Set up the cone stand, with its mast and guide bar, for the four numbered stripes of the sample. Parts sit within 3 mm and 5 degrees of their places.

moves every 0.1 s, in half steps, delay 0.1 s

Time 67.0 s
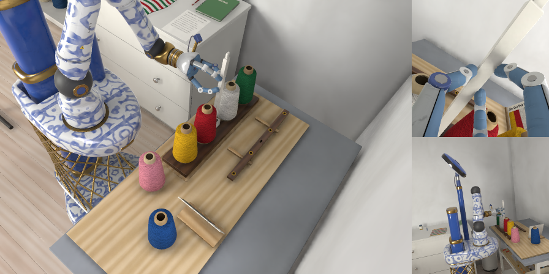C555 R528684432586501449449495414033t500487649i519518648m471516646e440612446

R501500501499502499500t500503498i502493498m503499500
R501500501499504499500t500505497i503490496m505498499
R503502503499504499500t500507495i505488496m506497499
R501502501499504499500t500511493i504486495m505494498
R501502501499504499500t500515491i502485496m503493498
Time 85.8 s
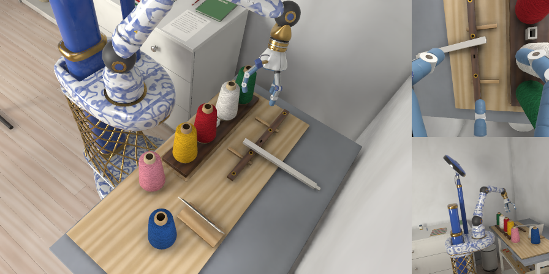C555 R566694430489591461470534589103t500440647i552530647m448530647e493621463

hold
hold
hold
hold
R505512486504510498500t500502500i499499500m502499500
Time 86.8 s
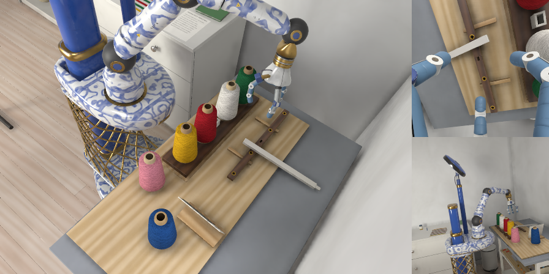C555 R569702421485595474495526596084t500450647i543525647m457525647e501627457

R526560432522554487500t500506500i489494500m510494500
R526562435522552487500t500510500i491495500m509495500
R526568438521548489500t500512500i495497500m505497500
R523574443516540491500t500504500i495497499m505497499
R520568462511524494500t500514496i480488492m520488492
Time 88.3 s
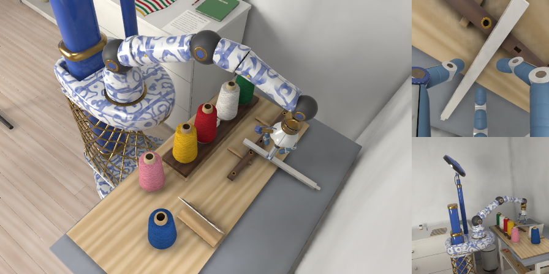C555 R580733399490599507552499586049t500467646i529516646m472516646e517654432

R499538504
R497528503
R497516503
R499506501
hold
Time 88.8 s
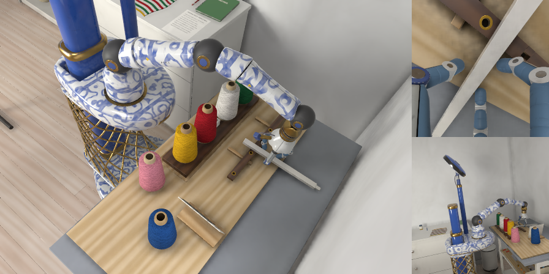C555 R580742400488599509552498586050t500467646i529516646m472517646e518659431

hold
Rt500509500i493496500m502499500
Rt500516501
Rt500516501
Rt500513499
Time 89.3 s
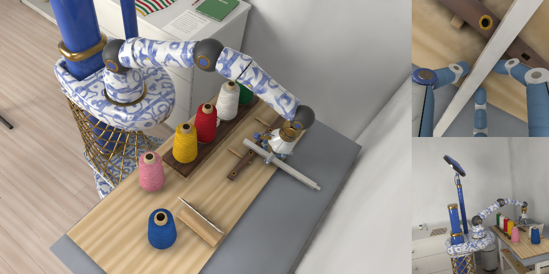C555 R580742400488599509552498586037t500478647i523513646m473516646e518659431

Rt500513498i498498500
Rt500517496i496496500m500498501
Rt500520494i495493500m500496501
Rt500521491i494489498m500493500
Rt500521489i493484497m500489499
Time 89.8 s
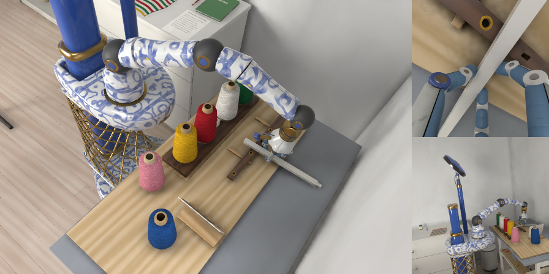C555 R580742400488599509552498586033t500488649i522518648m473519648e518659431

Rt500520486i492480494m501485497
hold
hold
R500486500496500496500
R499472501492502491500
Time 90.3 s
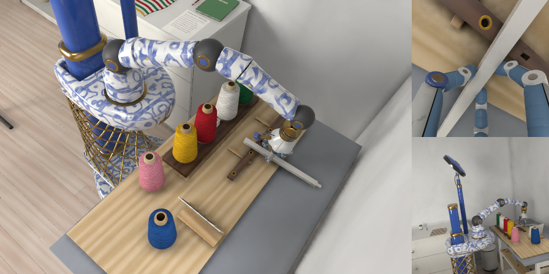C555 R580742400488599509552498586032t500486648i522516648m473517647e518659431

R494464510488512487500e480434538
R491468519486526485500
R490476529488540489500
R488486532493550493500
R488494535497556497500
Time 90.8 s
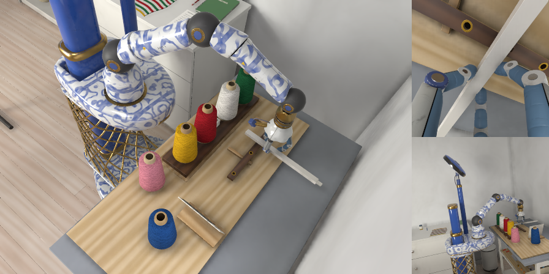C555 R579735405499600500569501572032t500486647i521516648m473517647e513644440

R488496538499558499500
R489496536500556500500
R488498535501556501500
R488500535501556501500
R489500536500556500500
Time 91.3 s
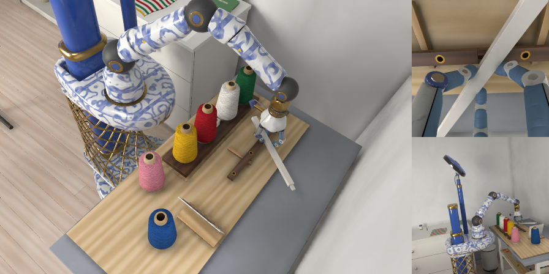C555 R576734414500600500596500527032t500486647i521516648m473517647e511639449

R488502535499558501500e498494541
R488502535499558501500e498496541
R489504536500556500500e497494537
R489504536500556500500
R488504538500556500500
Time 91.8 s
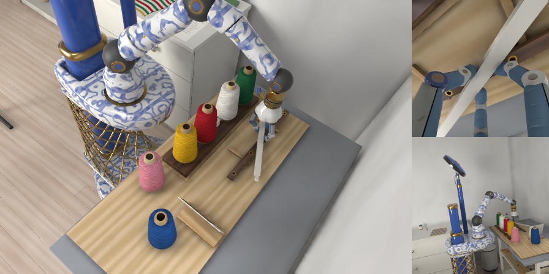C555 R573735422499600499598501481032t500486647i521516648m473517647e510636459

R488506538500556500500
R488510535500552500500
R491514532500546500500
R493524523500532500500
R495530514500520500500
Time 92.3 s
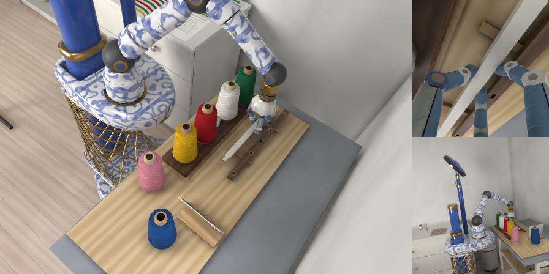C555 R570738433499600500575500434032t500486647i521516648m473517647e509636467

R496522507
hold
R500500500500500500500
hold
hold
R500500500
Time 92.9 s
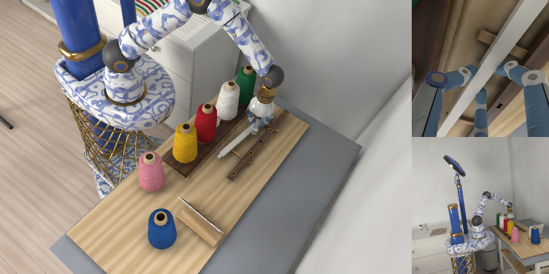C555 R570742434499600500571501430032t500486647i521516648m473517647e510637469

R499502499500500497500
R500504497
R500504497497498497500
R500506497497498497500
R499506499
hold
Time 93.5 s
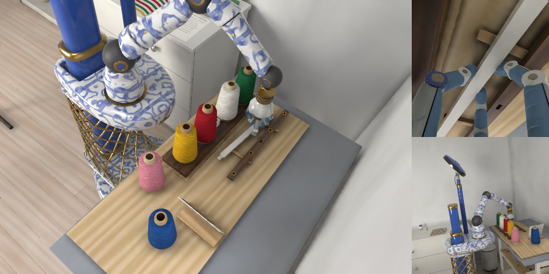C555 R570743433501600498572498431032t500486647i521516648m473517647e510637469

hold
Rt500490500i510506500m492504500
Rt500488497i514508500m487508500
Rt500489496m485508499
Rt500486497i511506499m492505499
Rt500494501i503500499m501499500
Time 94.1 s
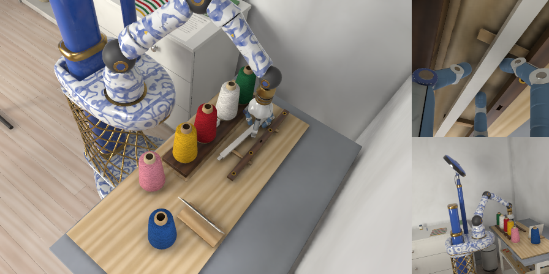C555 R570743433501600498572498430051t500478646i530521648m465521647e510637469

Rt500499503i500497499m505496500
Rt500504502m505496500
Ri498497500
Rt500502500m502499500
Ri499499500
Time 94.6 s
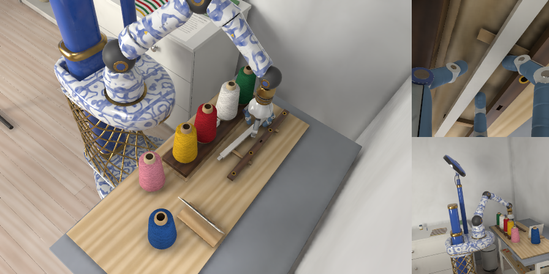C555 R570743433501600498572498430057t500472646i535521647m464521647e510637469

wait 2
R501478499
R504456498500494500500
R513448498500468500500e487484497
R520454496500438500500e493490486
R524464497499418501500
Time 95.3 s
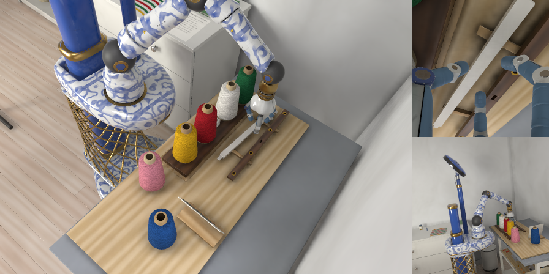C555 R571736433502600499578498438055t500473646i534520647m466520647e508634468

R523474499499410501500
R523480501499408501500
R520482504500408503500
R517482507499408501500
R515484510499408501500
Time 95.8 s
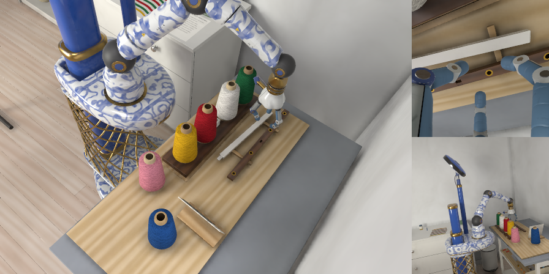C555 R577729433501600499599499513055t500473646i534520647m466520647e507633462

R514484515500408500500e501500487
R515486516500408500500
R511488518499408501500
R510490519499408501500
R508490521500408500500
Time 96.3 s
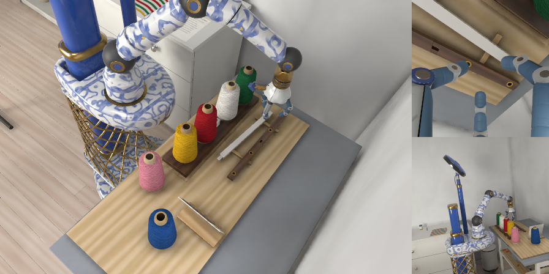C555 R581725437501600499555500583055t500473646i534520647m466520647e507633457

R506492524500408500500
R506492527500408500500
R506492527499408501500
R506492527499410501500e501502499
R505494528501416501500
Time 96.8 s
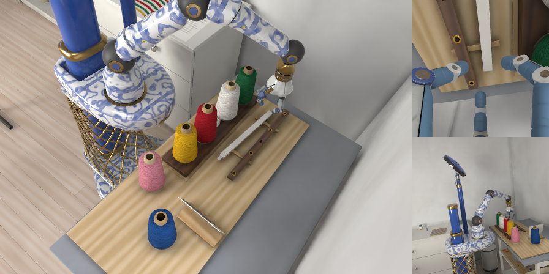C555 R583723443501600500474500596055t500473646i534520647m466520647e506633454

R506494527501432501500
R504494520500452500500
R501498511500474500500
hold
R500500500
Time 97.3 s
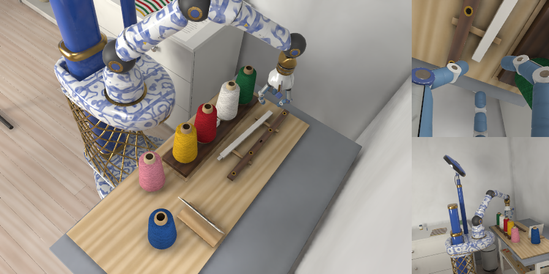C555 R584722449500600500428500570055t500473646i534520647m466520647e507633453

hold
B500499500
B500493500
B499481500
B498467500
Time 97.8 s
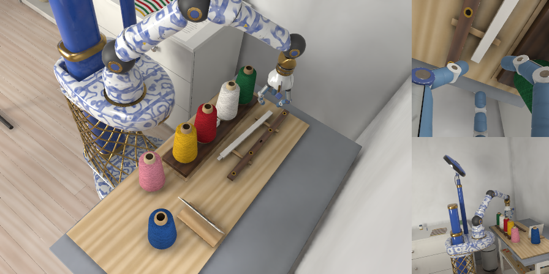C555 R583722449500600500428500569055t500473646i534520647m466520647e506633453

B497456500
B497449500
B496446501
B496446501
B497451500
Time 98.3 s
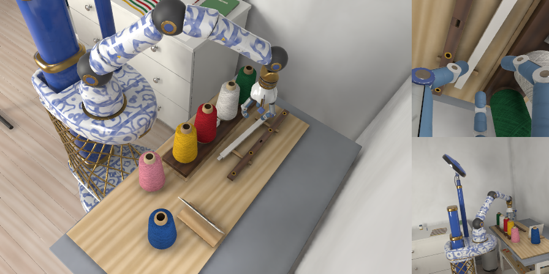C555 R565722430500600500427500569055t500473646i534520647m466520647e490633436

B498459500
B498470500
B499483500
hold
hold
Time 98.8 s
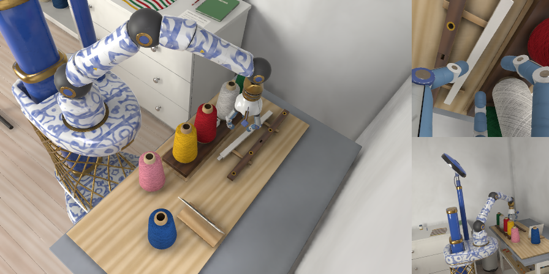C555 R553722418500600500427500569055t500473646i534520647m466520647e477633422

hold
hold
hold
hold
R497516497t500494500i495497499m506497500
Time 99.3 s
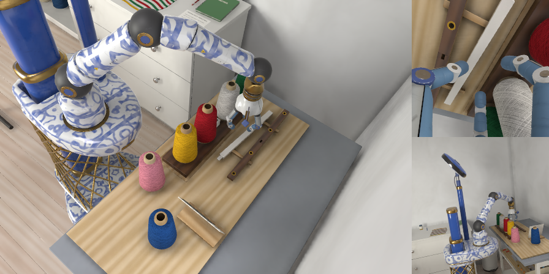C555 R554722418500600500427500569055t500473646i534520647m466520647e477633422

R497536495
R497554495i495497500m505497500
R498564496
R499568499
R499560499
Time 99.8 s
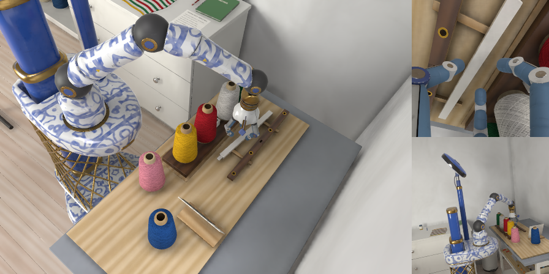C555 R553734417500600500427500569050t500468646i529517647m471517647e479636422

R499548499
R500534500
R500518500
hold
hold
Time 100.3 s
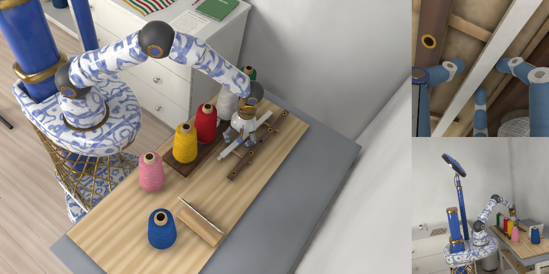C555 R553744417500600500427500569049t500467646i528516647m472517646e483640421

hold
Rt500509500i493496500m502499500
Rt500515502
Rt500516501m502499500
Rt500513500
Rt500516497
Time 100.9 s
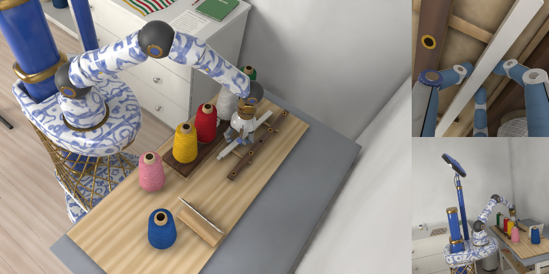C555 R553744417500600500428500569035t500481648i522514647m473516646e483640421

R500500500t500520494i498496499
Rt500522491i497492498m501498500
Rt500522489i496487497m501494500
Rt500520487i495482495m500488499
Rt500519486i494477494m500484498
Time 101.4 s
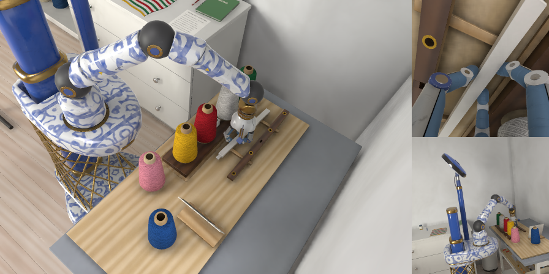C555 R553744417500600500428500569033t500489648i522518647m474520647e483640421

hold
hold
R500476500
R500450500496500502500
R500432503483498498500
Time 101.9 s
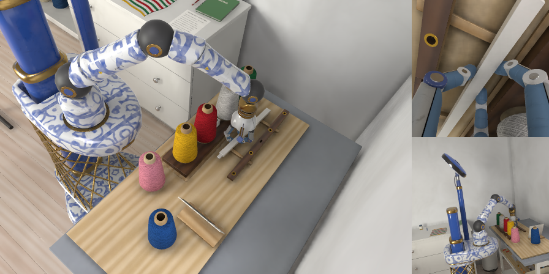C555 R553741417500600500428500569032t500486647i522515647m474517647e482640421

R499428504470498498500
R499428507462496498500
R500432506460496497500e480480565
R499440507460494497500
R498446506459492498500
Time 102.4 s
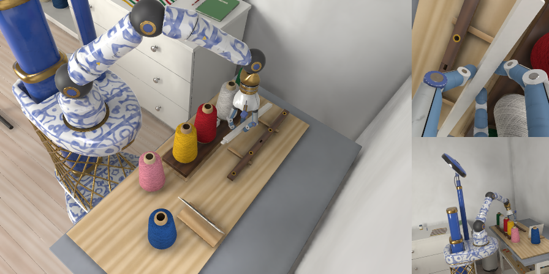C555 R553723417503596472426521564032t500486647i522515647m474517647e476633432

R499452504459492498500
R499452504460490500500
R498454506460488500500
R496456504462488498500
R498458506462486498500
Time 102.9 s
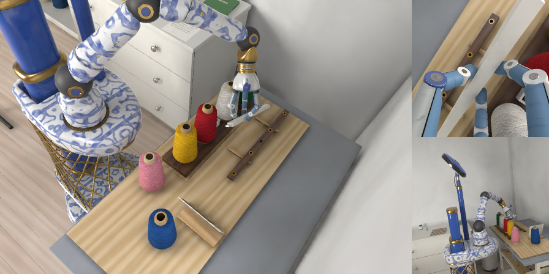C555 R552710418508580440421541545032t500486647i522515647m474517647e472631445

R496458504462484501500
R497462503462484501500
R497462503463484502500
R496464502463482502500
R496466502466480502500
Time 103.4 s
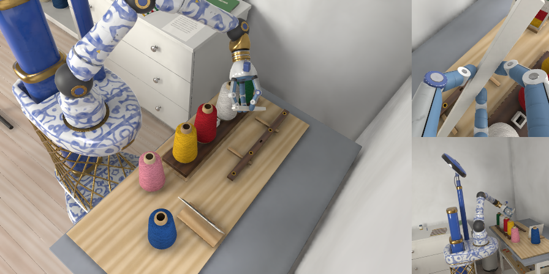C555 R552698418518556419416551517032t500486647i522515647m474517647e468630454

R496468502466478502500
R496470502466478505500
R496472502468478506500
R496474499468478506500
R496478499468476506500e476492518
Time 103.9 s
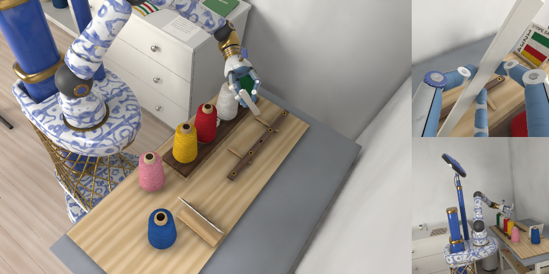C555 R551689418534531411414548484032t500486647i522515647m474517647e462628460

R494480500469474507500
R494480500471474509500
R494482498472474510500
R496486496474474511500
R494486498474472511500
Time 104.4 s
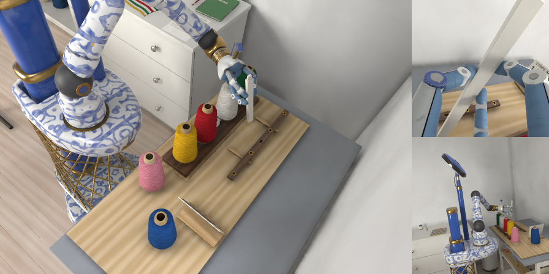C555 R551684417553511416418533452032t500486647i522515647m474517647e456625462

R487490502475472513500
R478490510475472513500
R462492522477472514500
R445496534478474515500
R432498547485482511500
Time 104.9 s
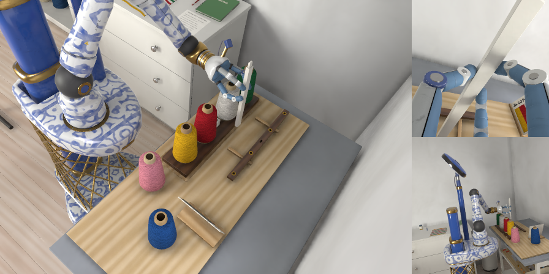C555 R545681421573502431431510428032t500486647i522515647m474517647e448619459

R428498551492490506500
R439506545
R456514531
R480512517
hold
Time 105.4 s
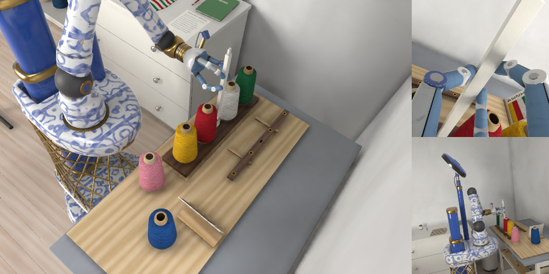C555 R530683432578501437437502422032t500486647i522515647m474517647e438615457

hold
hold
R500508497501502499500
R498518496503504497500
R498518496
R500516497
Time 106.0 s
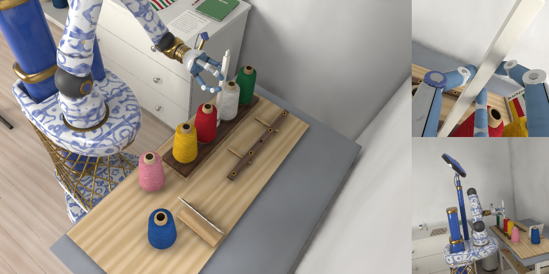C555 R530685432576501435435504424032t500486647i522515647m474517647e440616459

R500514497
R500512500
hold
R500502500
R500500500501500501500
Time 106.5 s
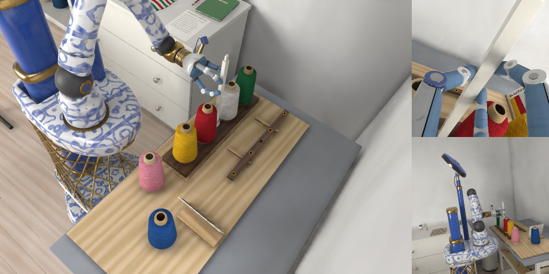C555 R530688431576501435435504424032t500486647i522515647m474517647e442618461

hold
hold
R500508500e501506514
R500516500
R500518500
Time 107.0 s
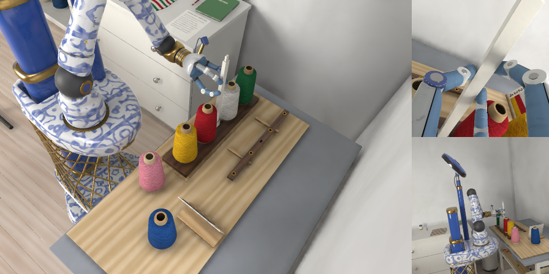C555 R530689431576502435435504424032t500486647i522515647m474517647e442618462

R499518499
R500518500
R500518500
R500510500
hold
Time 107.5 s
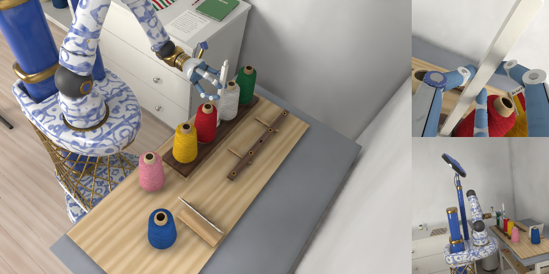C555 R530694431576502435435504424032t500486647i522515647m474517647e444621466

hold
R500502500
Rt500491500i510506500m491505500
Rt500487498i514508500m485508500
Rt500489496m485509500
Rt500487498i512508499
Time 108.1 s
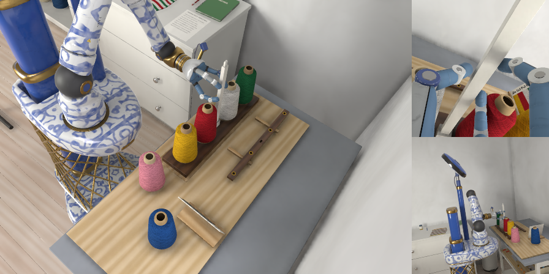C555 R530694431576502435435504424052t500477646i531519647m465522647e445621466

Rt500496501i504502500m500500499
Rt500500503i500499500m504497500
Rt500504502m504496500
Rm503497500
hold
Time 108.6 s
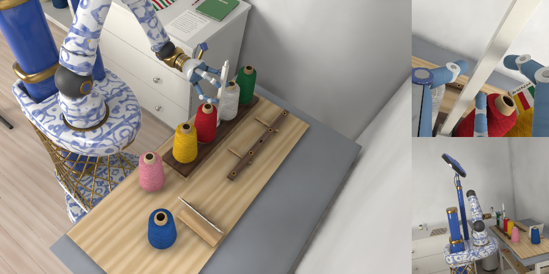C555 R530694431576502435435504424059t500472647i537522647m463522647e445621466

hold
hold
hold
hold
hold
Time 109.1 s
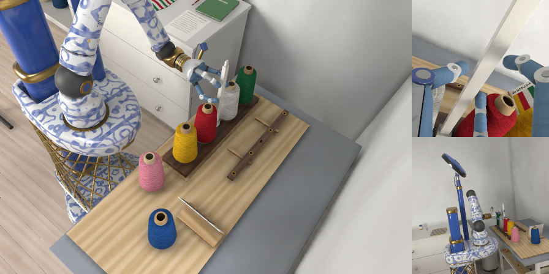C555 R530694431576502435435504424058t500473647i536521647m464521647e445621466

hold
hold
hold
hold
hold
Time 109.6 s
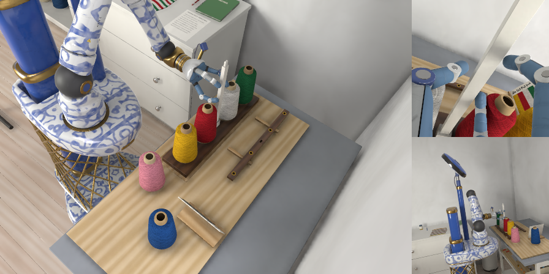C555 R530694431576502435435504424058t500473647i536521647m464521647e445621466

R482492514504502501500
R468484527510502501500
R466476542521502500500
R480472549531506498500
R509472550540510498500
